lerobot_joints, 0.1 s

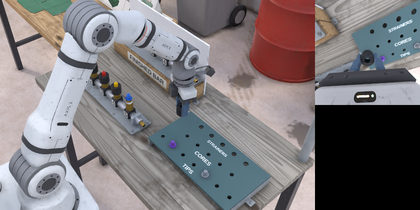R joints -5 27 106 0 47 -160, 566 41 130, 0 0 -100, -27 -96 0, 37. Torso joints 517. Base. Camera -29 -668 1048, 41 59 -70, 82 -58 -1
{"j1.pos": -4.8, "j2.pos": 26.5, "j3.pos": 106.5, "j4.pos": -0.3, "j5.pos": 47.2, "j6.pos": -159.6, "grip.pos": 33, "t1.pos": 517.1, "forward.pos": 0.0, "left.pos": 0.0, "turn_left.pos": 0.0}

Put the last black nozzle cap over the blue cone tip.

{"j1.pos": -9.9, "j2.pos": 23.1, "j3.pos": 110.0, "j4.pos": 0.6, "j5.pos": 47.1, "j6.pos": -166.5, "grip.pos": 0, "t1.pos": 517.1, "forward.pos": 0.2, "left.pos": 0.0, "turn_left.pos": 0.0}
